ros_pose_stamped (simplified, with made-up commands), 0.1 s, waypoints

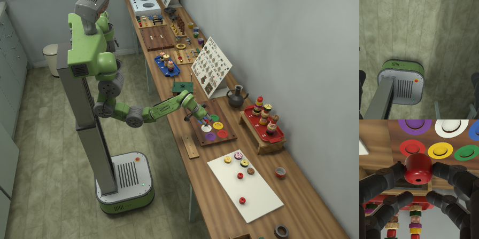R 570 -296 1034, 57 7 -82, -14 99 -1, 27, tips 19 -22 146, 18 21 146, -18 16 145, -18 -15 145. L 95 750 1008, 0 0 -100, 100 10 0, 126, tips 18 74 147, 18 -74 147, -18 -74 147, -18 74 147. Base. Camera 113 -1307 2141, 19 68 -71, 96 -27 0
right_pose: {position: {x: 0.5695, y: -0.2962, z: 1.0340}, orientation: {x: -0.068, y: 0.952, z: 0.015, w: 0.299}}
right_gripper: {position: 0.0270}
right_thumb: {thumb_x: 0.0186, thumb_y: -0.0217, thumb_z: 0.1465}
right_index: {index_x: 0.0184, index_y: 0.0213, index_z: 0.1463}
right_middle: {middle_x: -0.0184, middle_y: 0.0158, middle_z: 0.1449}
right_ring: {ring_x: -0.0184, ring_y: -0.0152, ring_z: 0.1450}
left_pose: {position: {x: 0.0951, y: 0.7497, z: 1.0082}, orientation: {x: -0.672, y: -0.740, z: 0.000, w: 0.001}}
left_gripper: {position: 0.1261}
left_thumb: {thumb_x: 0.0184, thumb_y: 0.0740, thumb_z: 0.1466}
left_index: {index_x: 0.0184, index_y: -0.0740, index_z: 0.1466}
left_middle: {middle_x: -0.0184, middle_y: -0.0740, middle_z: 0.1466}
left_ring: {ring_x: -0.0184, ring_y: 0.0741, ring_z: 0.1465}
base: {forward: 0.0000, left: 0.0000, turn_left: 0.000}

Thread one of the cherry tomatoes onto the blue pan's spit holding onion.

right_pose: {position: {x: 0.5676, y: -0.2085, z: 1.0781}, orientation: {x: -0.076, y: 0.951, z: 0.021, w: 0.300}}
right_gripper: {position: 0.0131}
right_thumb: {thumb_x: 0.0186, thumb_y: -0.0175, thumb_z: 0.1453}
right_index: {index_x: 0.0184, index_y: 0.0155, index_z: 0.1442}
right_middle: {middle_x: -0.0184, middle_y: 0.0152, middle_z: 0.1450}
right_ring: {ring_x: -0.0184, ring_y: -0.0151, ring_z: 0.1451}
left_pose: {position: {x: 0.0953, y: 0.7500, z: 1.0079}, orientation: {x: -0.673, y: -0.739, z: -0.001, w: -0.002}}
base: {forward: 0.0000, left: -0.0005, turn_left: 0.000}
